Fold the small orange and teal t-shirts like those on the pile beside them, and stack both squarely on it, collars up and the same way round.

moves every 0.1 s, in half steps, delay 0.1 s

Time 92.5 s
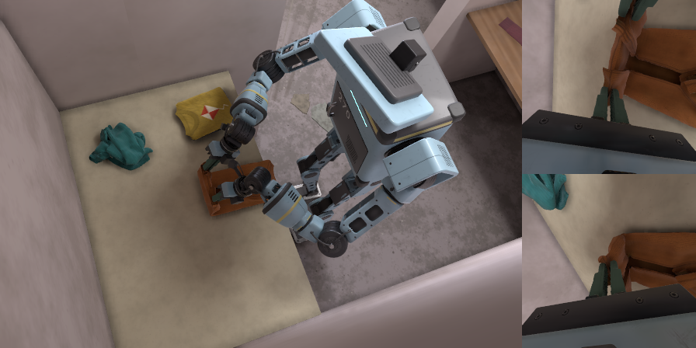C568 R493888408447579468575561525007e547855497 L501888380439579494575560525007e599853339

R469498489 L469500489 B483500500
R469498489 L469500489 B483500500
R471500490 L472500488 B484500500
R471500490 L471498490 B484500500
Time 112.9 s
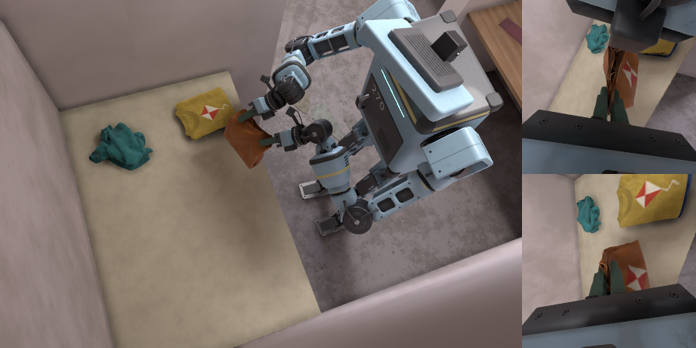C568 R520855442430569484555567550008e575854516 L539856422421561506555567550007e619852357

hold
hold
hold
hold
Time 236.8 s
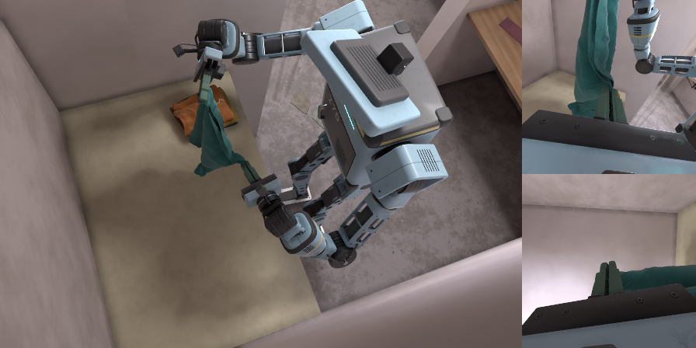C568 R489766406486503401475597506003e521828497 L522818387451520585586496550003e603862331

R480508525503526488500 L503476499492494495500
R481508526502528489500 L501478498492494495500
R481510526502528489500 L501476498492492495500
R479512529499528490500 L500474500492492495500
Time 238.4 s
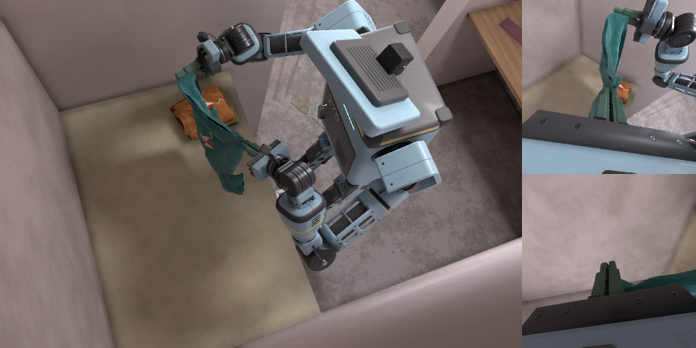C568 R469785436417507444503600508003e531845508 L520792391441550563572499569003e576831324

R485522524496528495500 L497480505492494495500
R488516519497528493500 L498488503492492495500
R494508513496526495500 L499492502492492495500
R498504506498516499500
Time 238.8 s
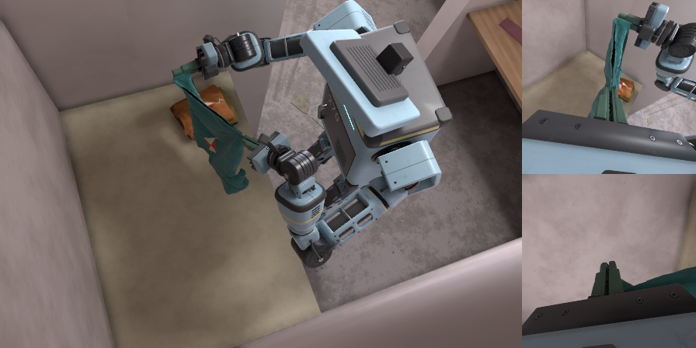C568 R467788440408508462507600503003e532847503 L519789392440557556568500573003e572823325

R499502502
hold
hold
hold
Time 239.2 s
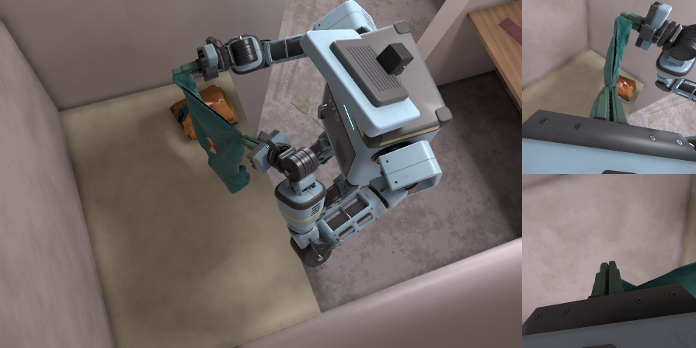C568 R467789441407508464507600503003e532847502 L519789392440557556568500573003e572823325

hold
hold
hold
hold
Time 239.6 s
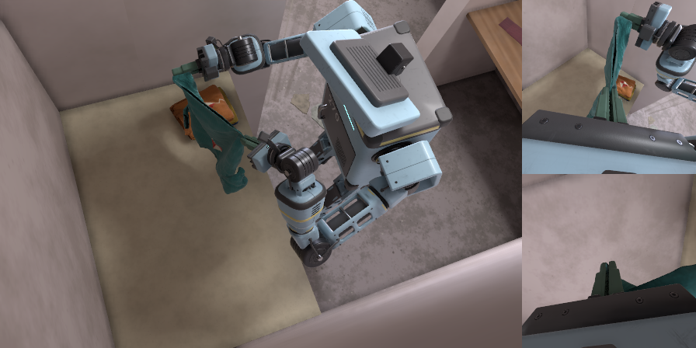C568 R467789440407508464507600503003e532847502 L520789392440557556568500573003e572823325

hold
hold
hold
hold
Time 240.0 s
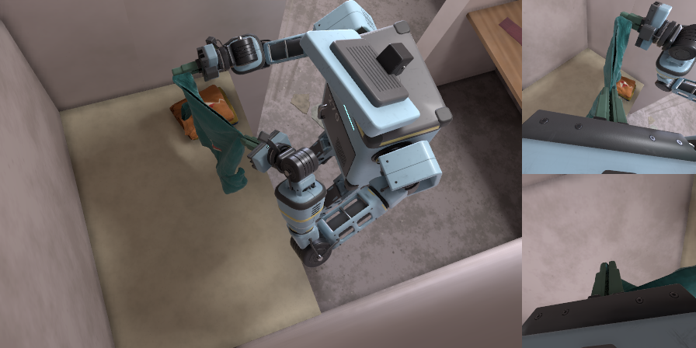C568 R467789440407508464507600503003e532847502 L520789392440557556568500573003e572823325

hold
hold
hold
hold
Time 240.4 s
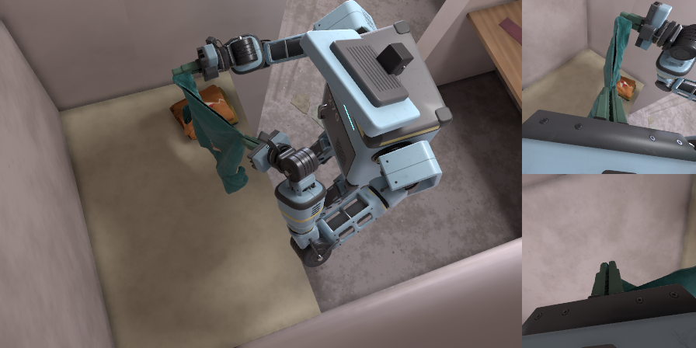C568 R467789440407508464507600503003e532847502 L520789392440557556568500573003e572823325

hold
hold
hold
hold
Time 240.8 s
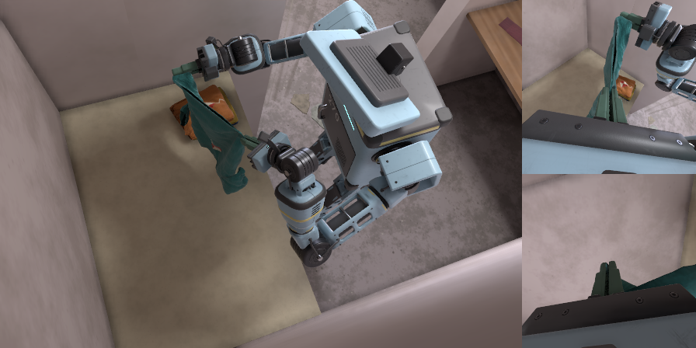C568 R467789440407508464507600503003e532847502 L520789392440557556568500573003e572823325

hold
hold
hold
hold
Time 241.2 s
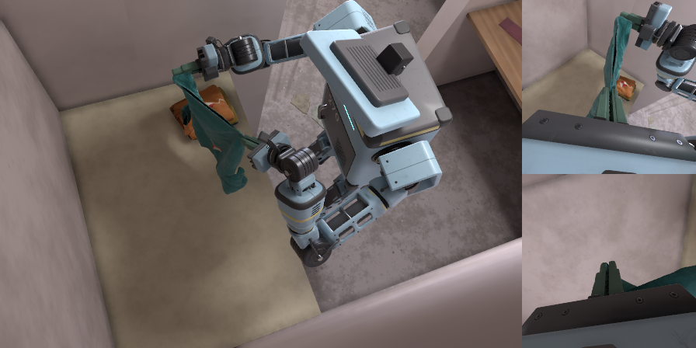C568 R467789440407508464507600503003e532847502 L520789392440557556568500573003e572823325

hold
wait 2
B497499502
B487496510
R502498501498500499500 L503498499 B473492521
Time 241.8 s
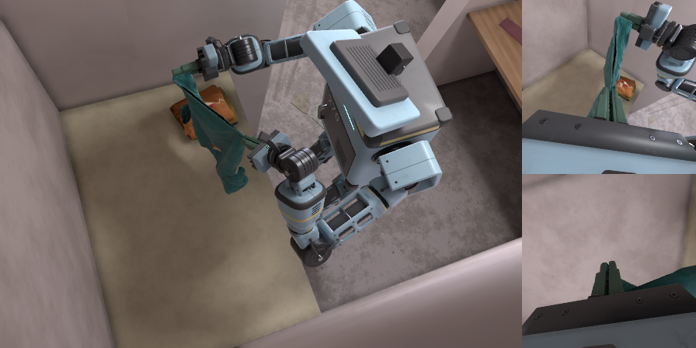C568 R467789440407508463508600503003e533847503 L520789392440557555568500574003e575823326

R508496505 L509496504 B459488530
B450485537
B446484539
B449484538
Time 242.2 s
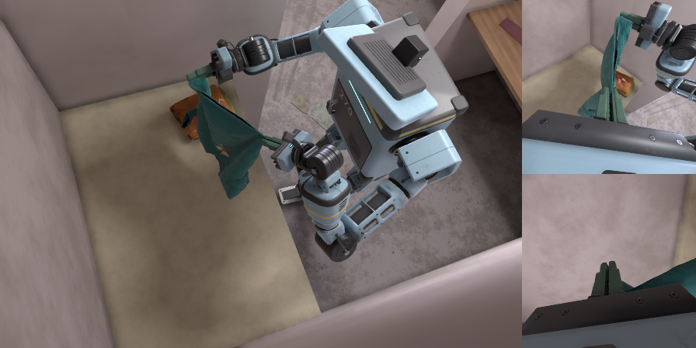C568 R484788436411508454507600503003e543847505 L541789394434557549560500580003e604823334

B457486533
B468490525
B483495513
hold
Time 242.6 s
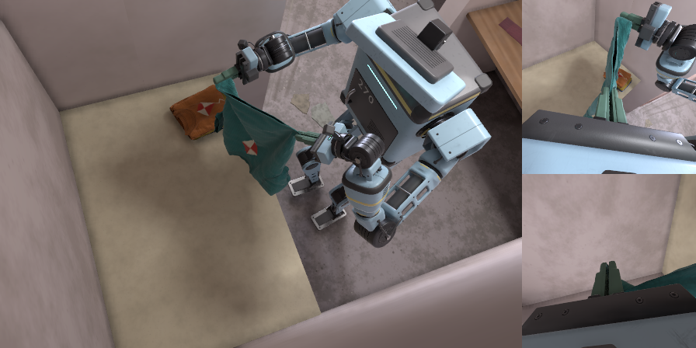C568 R499788436416508447507600504003e551847508 L560789398430557543553501585003e625823342

hold
hold
hold
L506496505500500500500
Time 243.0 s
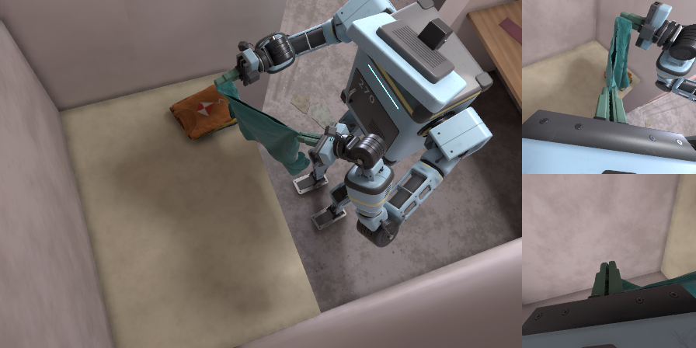C568 R498789434416508447507600504003e550847508 L559789397430557543553500585003e624823342

hold
hold
hold
hold
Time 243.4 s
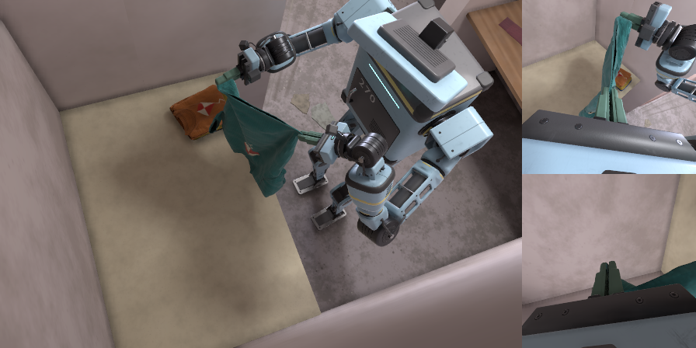C568 R499789435416508447507600504003e551847508 L559789397430558543553500585003e624823342

hold
hold
hold
hold
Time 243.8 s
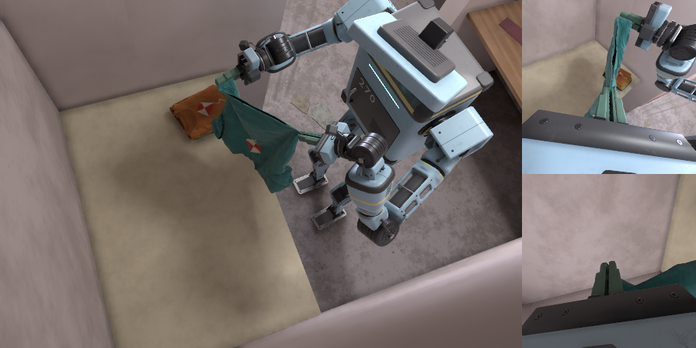C568 R499789435416508447507600504003e551847508 L560789398430557543553500585003e624823342

hold
R500514500501500499500 L500514500499500499500
R499526499503498497500 L500526497498500496500
R497532497 L500532494497500494500
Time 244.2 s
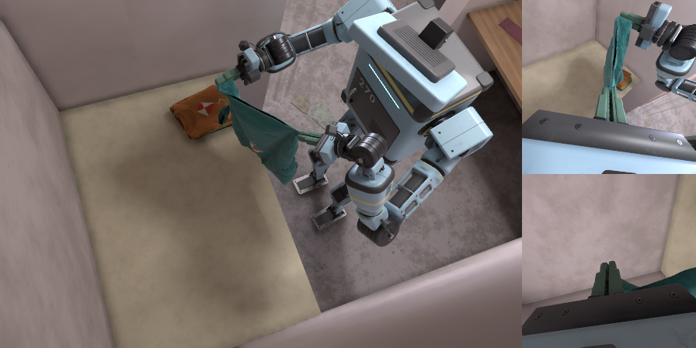C568 R499791435416509446508600505003e551849509 L559791397431558543553500585003e625824342

R497532497503498497500 L500532494496500496500
R496534496501498496500 L500534494497500494500
R494534495501498496500 L500532494497500494500
R494534495503498497500 L498532490497498494500
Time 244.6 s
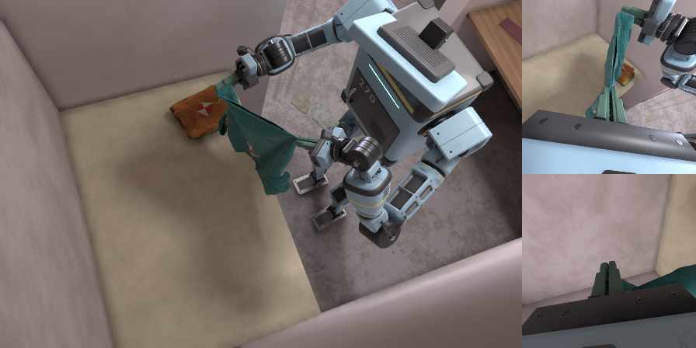C568 R498798434417512445510599506003e554852511 L559798396433562541553500585003e627827341

R493536493503498497500 L497534489497498494500
R487536485503498497500 L492536482497500494500
R481534477503496497500 L487536474497500494500
R475536465 L479536461497500494500
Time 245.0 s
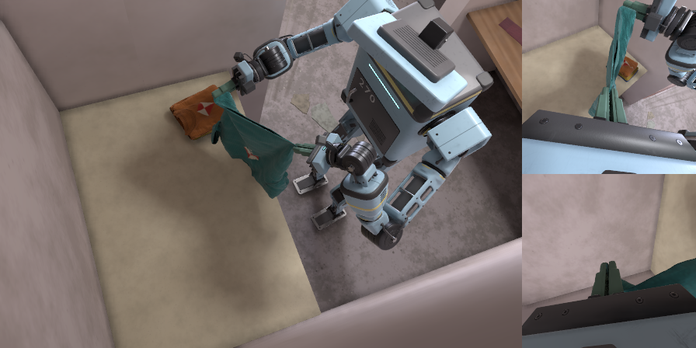C568 R496806431419515444512599508003e556854512 L558806393436566540552500585003e630831340

R470538456500498497500 L473536453496500493500
R469538451501498496500 L472538448496500493500
R469536451503496497500 L473538450496500496500
R470540456503496497500 L473538453496500496500
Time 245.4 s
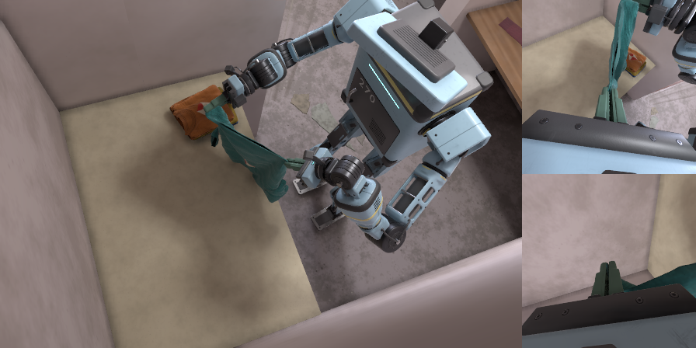C568 R489814421420517442514599510003e556854507 L552814383439570538553500585003e634832339

R473540458503496497500 L475538457496500493500
R475540460503496497500 L476540458496500493500
R475540460503494497500 L476540458497498494500
R475542460503494497500 L476542458497498494500
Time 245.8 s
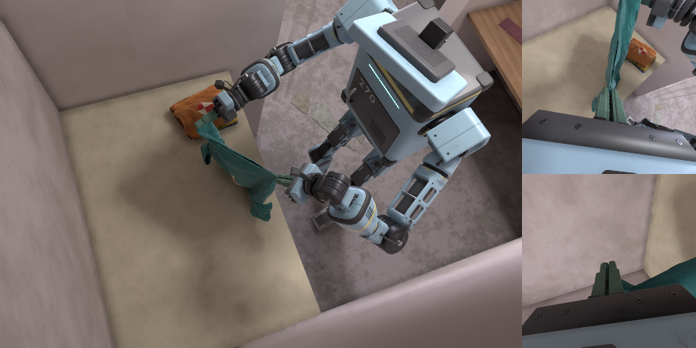C568 R484821413422520440515598512003e556853503 L547821374442573536553500585003e634832338

R473540461501496496500 L476542458496500496500
R475542460503496494500 L475542457496500496500
R475542457504494496500 L475542457497500494500
R473542458503494497500 L476542458497500494500
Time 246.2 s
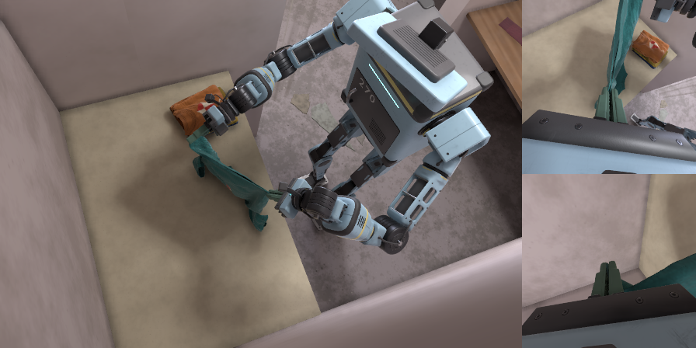C568 R478831404426523437518597515003e555851498 L542831365445576534553500585003e635833338

R475544460503496497500 L476544458497498494500
R476544461503496497500 L475544460496498496500
R476544461503496497500 L475544460496500496500
R473546461503496497500 L475544457496500493500
